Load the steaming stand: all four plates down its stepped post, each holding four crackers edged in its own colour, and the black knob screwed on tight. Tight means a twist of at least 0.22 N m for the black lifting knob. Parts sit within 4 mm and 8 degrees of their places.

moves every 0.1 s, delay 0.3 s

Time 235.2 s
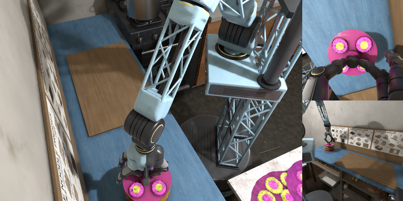C548 R488695339500600499402500521028t500473676i530594677m500524677r470594677e538541400

R500500499500552501500
R499500500500552501500
R499500500500553501500
R499500500500553500500
R499500500500552500500
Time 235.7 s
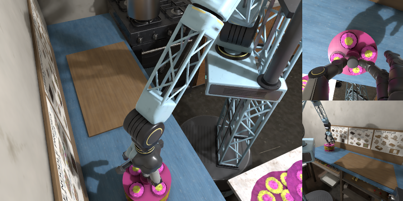C548 R488695339500600500461500592028t500474676i530594677m500525678r470594677e549543392

R499500500501542500500
R499500500501523500500
R499500500
hold
hold
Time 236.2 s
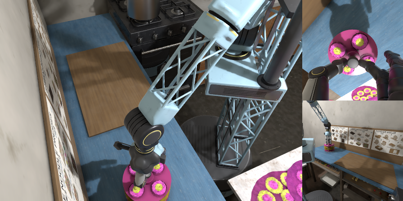C548 R488695338500600500544500590028t500474676i530594677m500525678r470594677e557546385

R499500500500497501500t500504499m500493498
R499500500500494500500t500501500m500499500
R500500500500488500500t500499500m500501500
R500500500500479500500t500499500
R500500501500466500500t500498500
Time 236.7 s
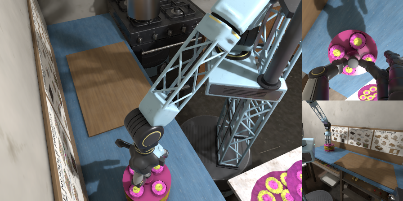C548 R488695338500600500545500589029t500474676i530594677m500526678r470594677e557546385

R500500501500455500500t500498500m500500499
R500500501500449500500t500496500m500502500
R501500500500448500500
R501499500500448499500t500497500i500509496r500509496
R501500500500449499500i500517491r500517491
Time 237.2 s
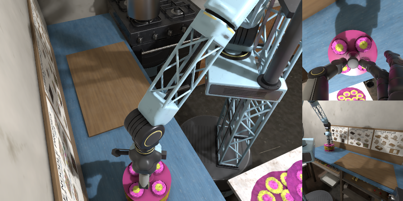C548 R487695338499600500481499598034t500471676i530594677m500528678r470594677e551544390

R500500501499449499500i500517490r500517490
R501500501499449500500t500499500i500514491r500514490
R500499501500449500500i500512491r500512491
R501499500500449500500i500510491r500511491
R500500500500449499500i500505495r500508493
